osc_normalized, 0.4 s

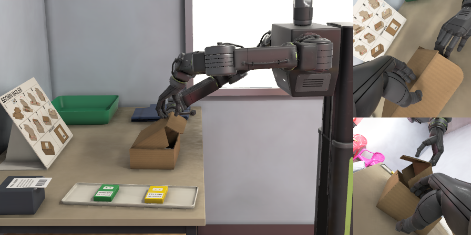R 507 -196 861, 18 61 -78, 20 75 63, 63, tips 12 2 105, 18 76 105, 3 77 105, -11 78 102, -23 77 91. L 509 -65 967, -16 8 -98, -89 42 18, 26, tips 14 -25 103, 17 -63 105, 3 -65 105, -10 -69 102, -23 -70 92. Base. Camera 608 1762 1425, -6 -97 -25, -100 7 -2

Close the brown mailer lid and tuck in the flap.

[0.000, 0.000, 0.000, 0.000, 0.000, 0.000, -0.19, 0.000, 0.000, 0.000, 0.000, 0.000, 0.000, -0.001, -0.007, 0.005, 0.000, 0.000, 0.000, 0.000, 0.000, 0.000, -0.009, -0.009, -0.012, -0.004, -0.009, 0.000, -0.14, -0.006, 0.073, 0.012, 0.005, -0.052, 0.004, 0.000, -0.024, 0.003, 0.000, 0.000, 0.000, 0.000, 0.000, 0.000, 0.000, 0.000, 0.000]
